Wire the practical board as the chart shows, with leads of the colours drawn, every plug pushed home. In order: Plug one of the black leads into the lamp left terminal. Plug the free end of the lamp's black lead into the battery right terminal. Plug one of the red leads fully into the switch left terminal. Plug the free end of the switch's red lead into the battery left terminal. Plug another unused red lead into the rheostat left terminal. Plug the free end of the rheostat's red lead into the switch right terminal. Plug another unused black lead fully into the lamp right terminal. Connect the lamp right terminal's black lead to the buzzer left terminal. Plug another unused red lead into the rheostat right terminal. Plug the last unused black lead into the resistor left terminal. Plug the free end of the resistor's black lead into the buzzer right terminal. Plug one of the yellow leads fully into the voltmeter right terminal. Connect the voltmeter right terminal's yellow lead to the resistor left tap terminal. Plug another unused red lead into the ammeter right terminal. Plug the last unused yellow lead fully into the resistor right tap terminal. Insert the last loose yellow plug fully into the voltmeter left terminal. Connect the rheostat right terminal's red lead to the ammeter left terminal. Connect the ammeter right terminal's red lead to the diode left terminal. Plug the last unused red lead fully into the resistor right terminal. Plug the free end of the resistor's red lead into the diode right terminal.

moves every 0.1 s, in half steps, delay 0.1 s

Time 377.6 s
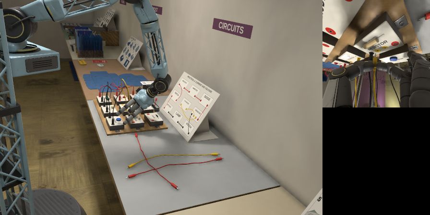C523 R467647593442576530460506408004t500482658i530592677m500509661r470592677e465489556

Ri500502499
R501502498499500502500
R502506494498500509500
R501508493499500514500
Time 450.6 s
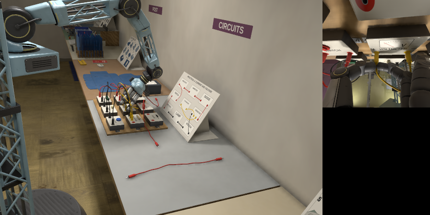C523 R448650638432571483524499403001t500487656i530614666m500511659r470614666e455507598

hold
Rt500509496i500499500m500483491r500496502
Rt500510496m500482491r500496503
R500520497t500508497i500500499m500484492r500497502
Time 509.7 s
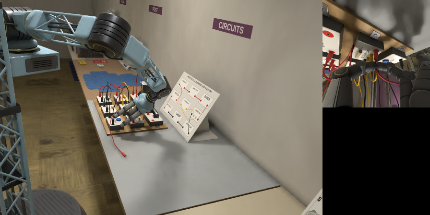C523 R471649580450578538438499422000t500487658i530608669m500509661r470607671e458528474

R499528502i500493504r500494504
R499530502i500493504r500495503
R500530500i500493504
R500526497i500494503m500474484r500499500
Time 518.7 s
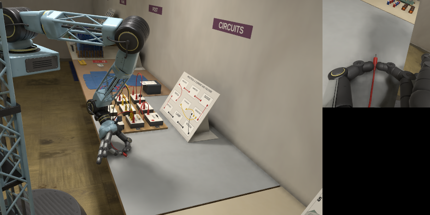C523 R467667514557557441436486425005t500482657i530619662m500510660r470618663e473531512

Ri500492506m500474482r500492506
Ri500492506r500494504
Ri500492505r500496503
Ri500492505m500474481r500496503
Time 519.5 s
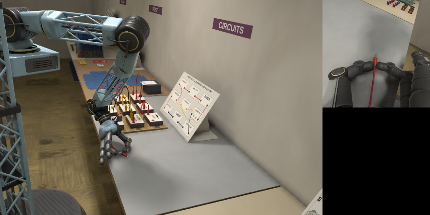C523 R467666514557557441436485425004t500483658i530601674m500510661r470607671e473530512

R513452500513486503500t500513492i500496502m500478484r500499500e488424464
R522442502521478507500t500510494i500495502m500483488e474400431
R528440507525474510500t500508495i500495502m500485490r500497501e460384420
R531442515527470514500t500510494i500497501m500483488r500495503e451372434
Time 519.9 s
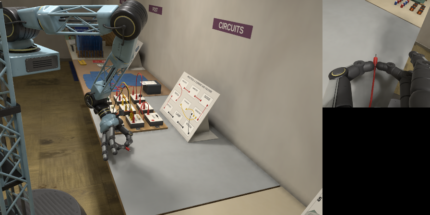C523 R471655515561566457447493415004t500483658i530595676m500510661r470605671e468511500

R535448526523468519500t500512493m500480486r500494503
R539454532521466522500t500513492m500478484r500494503
R542456537518466525500t500515491m500476482r500497501
R541458542515464528500t500516490m500474480r500497501
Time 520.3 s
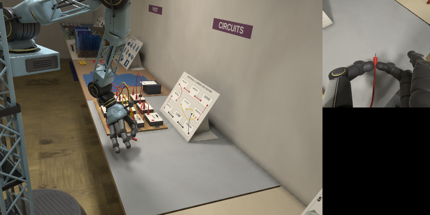C523 R479646521557580481469500405004t500483658i530594677m500510661r470599675e457484495

R543460548514464530500r500497501
R543464548510468532500r500496501
R540468549507472532500
R538472552506476531500
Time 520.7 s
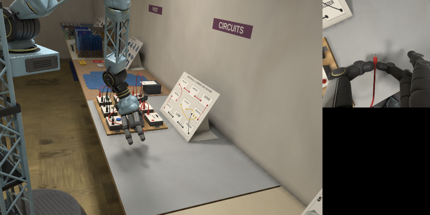C523 R487639531541591498491502400004t500483658i530594677m500510661r470594676e449465504

R531478547504482529500
R525484539504492524500
R519492531502498520500
R515494528500500518500t500515491m500476482r500500501
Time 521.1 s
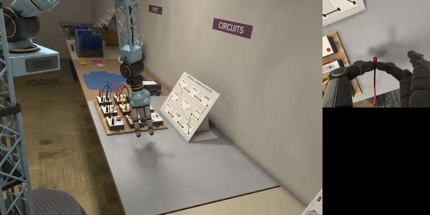C523 R492636540525597503498504400004t500483658i530594677m500510661r470594676e449457524

R515494528500500518500m500475481
R516494531500500518500t500516490m500474480
R516496531501502521500e501510609
R517500540501508527500e504522605
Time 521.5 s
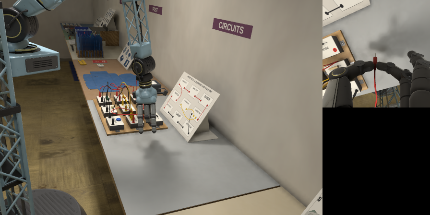C523 R495635546512599505497505400004t500483658i530594677m500510661r470594677e449457546

R516504544501512530500e510532591
R517504548502512533500e515538570
R521504553503516537500e525550539
R525508564507520545500e540566505
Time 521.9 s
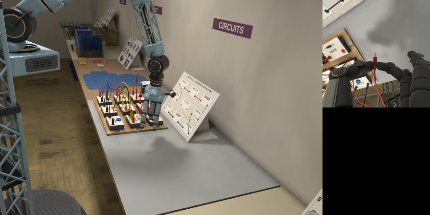C523 R498635556489599507486506401004t500483658i530594677m500510661r470594677e452465560

R524512574510522550500e554582482
R519514583513522550500e555594483
R513520591514522546500e550600492
R502530592513518537500e543598502
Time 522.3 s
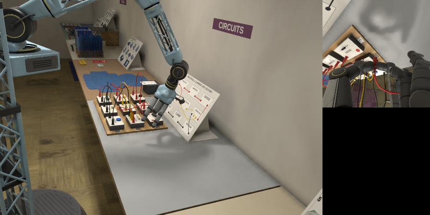C523 R501637573458589518468505405004t500483658i530594677m500509661r470594677e462483559

R495538584513514529500
R489540566512510517500
R489536548508506509500
R494528526505504504500
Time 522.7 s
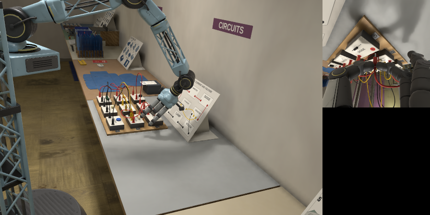C523 R500645588446580527461505408004t500483658i530594677m500510661r470594677e467498561

R498518512t500514491m500477482
R499510502t500511494i500497501m500481487r500498501
Rt500509495m500485491r500497501
Ri500499501r500498500
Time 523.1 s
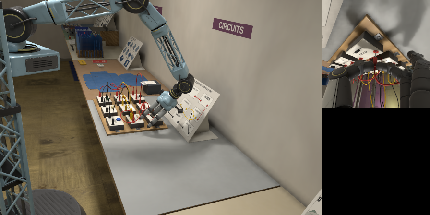C523 R499647589446579528460506408004t500483658i530592677m500509661r470592678e468500561

Ri500501500r500500499
Ri500502499r500502499
hold
R502500501501500506500
R503504503500500518500
R503508503498498524500
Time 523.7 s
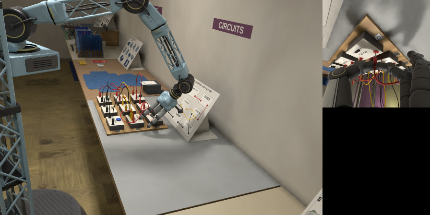C523 R499647589444578529460505409004t500483658i530594677m500509661r470593677e469504561

R502510501t500511494i500501500m500483489r500501500
R499506502501500506500t500513493m500481487
Rt500510494i500499500m500484490r500499500
Rt500509495i500499500m500485491r500499500
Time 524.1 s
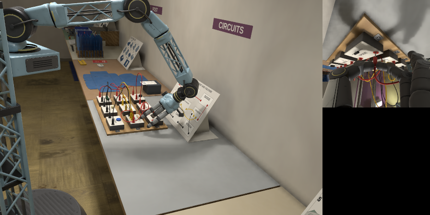C523 R500649590437572528460500408004t500483659i530595676m500510661r470595677e470510561

hold
Ri500501500r500501500
R500502500
R500508500
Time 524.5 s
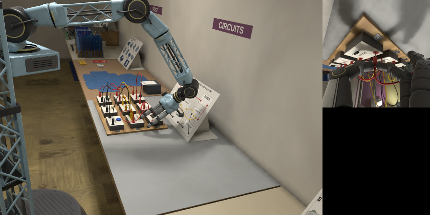C523 R500649590437572528460500408004t500483659i530594676m500510661r470594677e470510561

R498514499
R498514499
R500514500t500511494m500483489
R499518502t500513493m500480487
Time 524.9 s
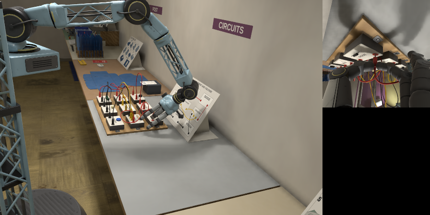C523 R500651589437572528460501408004t500483659i530594676m500510661r470594677e471513561

R499516502t500514492m500478485
R496516502t500516491m500476484
R496516502t500517489m500474481
R497514500t500518489m500473480
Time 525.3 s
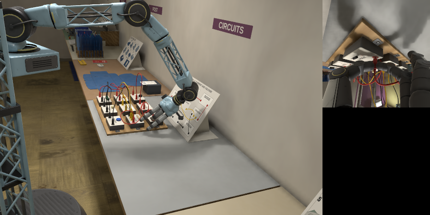C523 R500653590437572528460501408004t500483659i530594677m500510661r470594677e471514561

R497512500
hold
hold
Rt500511493m500482489
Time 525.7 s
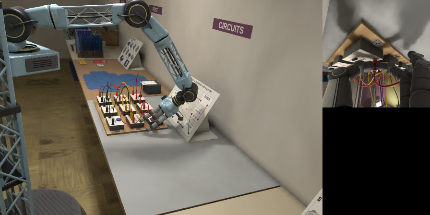C523 R499654590437572528460501408004t500483659i530594677m500510661r470594677e471515561

Rt500502499m500496499
Rt500499500m500500501
Rm500501500
R499502502t500498500m500502500
hold
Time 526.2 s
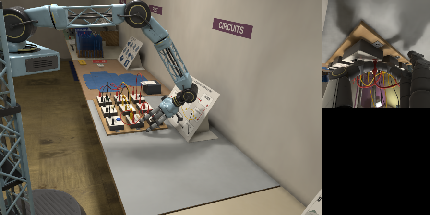C523 R499655590437572528460500408005t500482659i530594677m500510661r470594677e471515561

Rt500495500m500505500
Ri500514493m500507499r500514493
Rt500499500i500517491m500505499r500517491
Rt500502499i500517490r500517490
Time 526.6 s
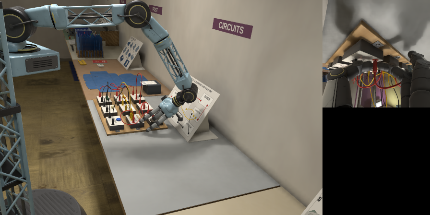C523 R499655590437572528460500408014t500478659i530601673m500515661r470601674e471515561

Ri500515490r500514490
Ri500513490r500513490
Ri500510492r500511491
Rt500501500i500506495
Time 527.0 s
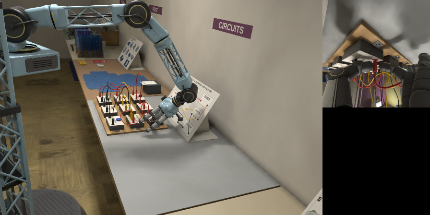C523 R499655590437572528460500408014t500480658i530620661m500517661r470619661e471515561

Ri500503497
hold
R499494502i500501499r500501499
R496480502i500504496
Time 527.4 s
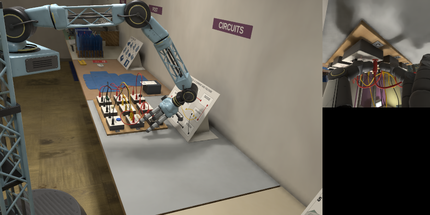C523 R499655590437572528460500408013t500481658i530621660m500517661r470624657e471515561

R495468503
R492468504
R492478504
R493490502
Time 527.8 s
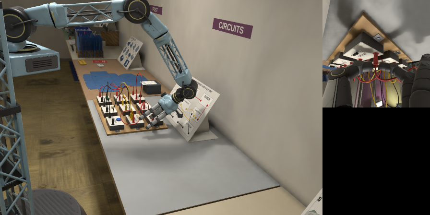C523 R498649591437572528460501408013t500481658i530622659m500517661r470625657e470509562

hold
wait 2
Rt500503500i500503497m500497499
Rt500505500m500494499
hold
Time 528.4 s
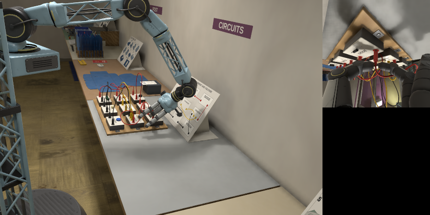C523 R497648591437572528460500408011t500482658i530622660m500516660r470625657e470508562

Rt500504500i500503497m500495500
Rt500504500m500495500
Rm500495500
Rt500499500m500495500
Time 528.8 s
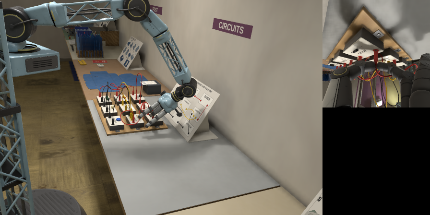C523 R498648591437572528460501408001t500486658i530621661m500510660r470625657e470508562

Rt500502499m500496498r500500501
Rt500507496i500501499m500489494r500495504
Rt500506497i500499500m500494496r500493506
Rt500505498r500496504
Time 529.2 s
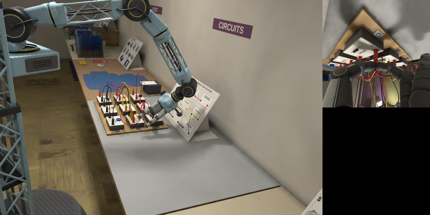C523 R498648591437572528460501408000t500486658i530619662m500509661r470621660e470508562

Ri500501499r500501499
R500504500t500505497m500493496
R502510501t500506497i500504497m500492495r500502498
R503516503i500503497m500491495r500502498
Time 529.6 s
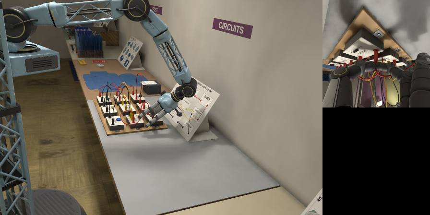C523 R498648591437572528460501408000t500486658i530615665m500509660r470616665e470509562

R500522503t500506497i500502498m500490495
R499526502t500507497m500489494r500503498
R497522500i500495503m500488494
R498524499
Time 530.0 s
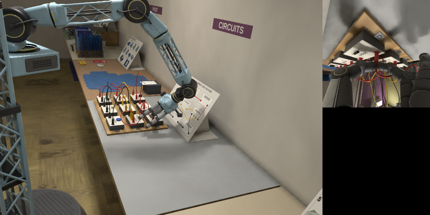C523 R498650591437572528460501408000t500487657i530617663m500510660r470614666e470510562

R498524499t500507497i500494504m500486493r500502499
Rt500508497i500496503
Ri500496503m500485493r500499500
Rt500509496i500497502m500484492r500498502
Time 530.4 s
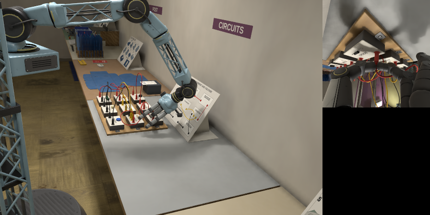C523 R498650591437573528460501408001t500487656i530610668m500511659r470616665e470510562

R498520499t500508497m500485493
R498514499t500500499i500505497m500495496r500502498
R498508499t500490501i500513491m500508500r500508494
Rt500485503i500515489m500515501r500510492
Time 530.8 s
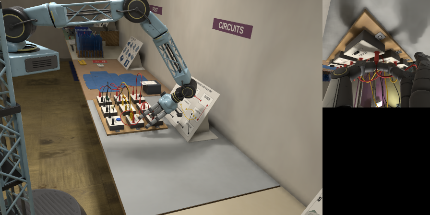C523 R498650591437573528460501408001t500486656i530611667m500511659r470615665e470510562

Rt500484504i500511491m500517502r500508493
Rt500490502m500510501
Rt500496500i500502498m500503500
Rt500500499
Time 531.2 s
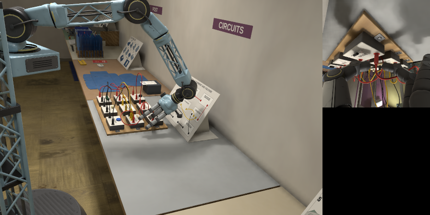C523 R498651591437572528460501408031t500472659i530624657m500526660r470624657e470511562

R500498500
R504492498i500502498
R509482495
R518472491
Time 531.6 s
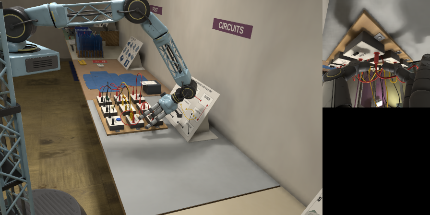C523 R498650591437572528460500408031t500472658i530623659m500526660r470624657e470510562

R522462489
R517452488498496499500
R503448490497492500500
R481448492496486499500
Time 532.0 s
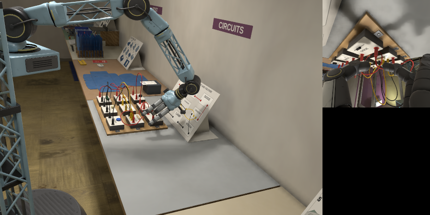C523 R502641589437573527462500408030t500472658i530623659m500526660r470624657e469504562

R457454496496482499500
R435464503493480499500
R423480509493480499500
R423494514494482501500e475458534
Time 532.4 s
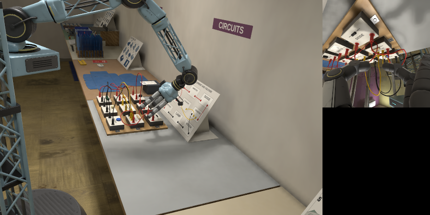C523 R492632588435574516473497404030t500472658i530623659m500526660r470624657e463491568

R429504517496488499500e480470527
R438508516496496499500
R444510514495500496500
R453510510497502495500
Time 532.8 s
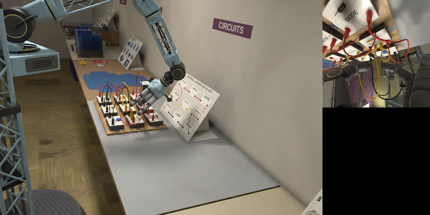C523 R477633591435575510479494402030t500472658i530623659m500526660r470624657e459485573

R458510507497504495500
R462510505497506497500
R469506506498504496500
R481504505
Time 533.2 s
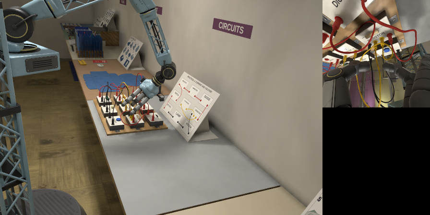C523 R469636593438577510476493403030t500472658i530623659m500526660r470624657e457481575

R487502503498502499500
hold
hold
hold
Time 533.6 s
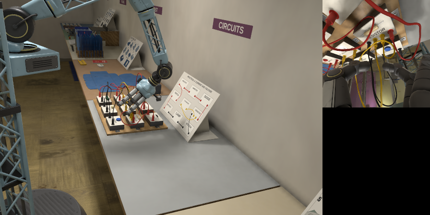C523 R467636594439578510475492404030t500472658i530623659m500526660r470624657e456480576

R500506500500502497500t500502500i500502498m500497500
R498514499500506497500t500505500m500495500
R496522499500510497500m500495500
R497528497498514496500m500495500
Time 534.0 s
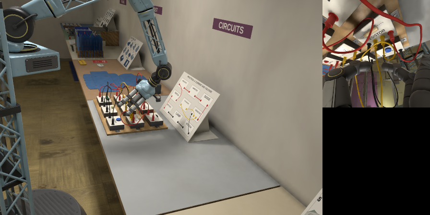C523 R466639593440579512471493405023t500476658i530622660m500522660r470624657e457481575

R498532499498514496500t500503500m500495500
R498530499500512497500t500503500
R498528499501508498500t500503500
R501526498501506498500t500500499m500498499
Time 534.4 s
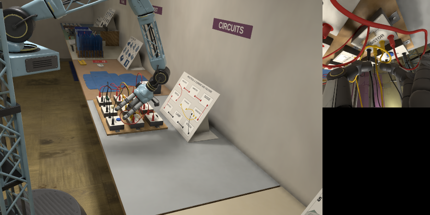C523 R466645593443580517463493408016t500479658i530622660m500518660r470624657e459484574

R503520500500504500500t500505497i500500499m500490495r500496504
R503512500500504500500t500502500i500503497m500499500r500501500
Rt500503499i500502498m500496498r500498502
Rt500506498i500501500m500491497r500496504
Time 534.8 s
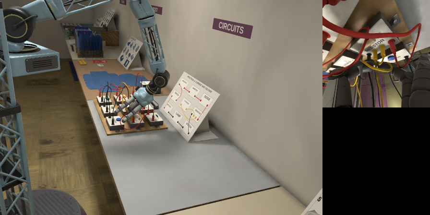C523 R466648593443580518460493409011t500481657i530620662m500515659r470624658e460487573

Rt500507497i500496503m500489495r500491507
Rt500504498i500493506m500493497r500491507
Rt500496503i500506494m500508504r500506494
Rt500494503m500510504r500509492
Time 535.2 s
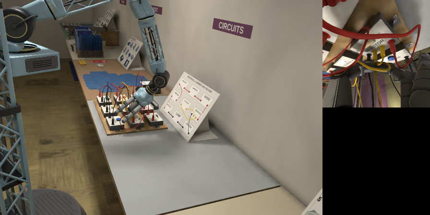C523 R466648593444580518460493409002t500485656i530616664m500510657r470616665e460487573

Rt500494503m500511504
Rt500498501m500507503
hold
Ri500501500m500502501
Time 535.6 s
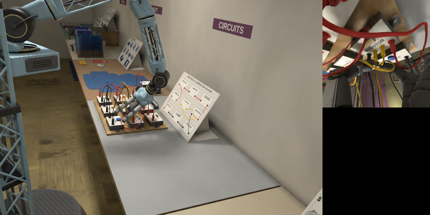C523 R466648593444580518460493409017t500480658i530624657m500521662r470624657e460487573

Rm500500499
R500502500t500504500m500496499
Rt500505500m500493499
Rm500494499
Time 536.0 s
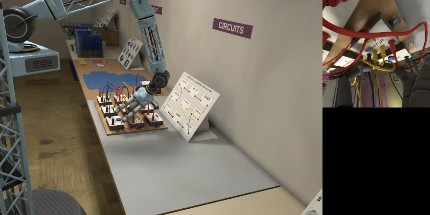C523 R466648593444580518460493409012t500483658i530625657m500518661r470624657e460487573

Rt500504500m500494499
Rm500494500
R500500500t500503500m500494500
Rt500504500m500494500
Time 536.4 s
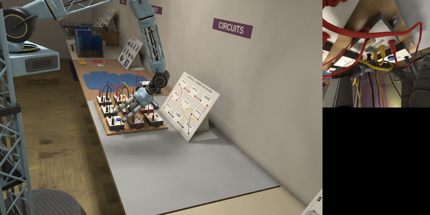C523 R466648593444580518460493409003t500487658i530625657m500512661r470624657e460487573

Rt500504499m500494499
Rt500501499m500496498
Rt500507495i500497502m500486492r500497503
Rt500513491i500494505m500478485r500494505
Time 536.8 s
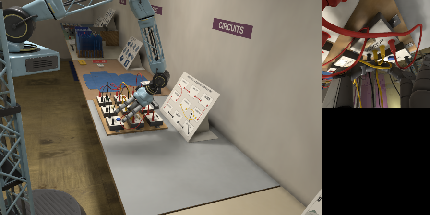C523 R466648593444580518460493409000t500488658i530624658m500510661r470624657e460487573

Rt500516489i500493506m500474481r500493506
R500502500i500492506r500492506
R500506500i500492506r500492506
R499512502t500516489i500492506r500492506
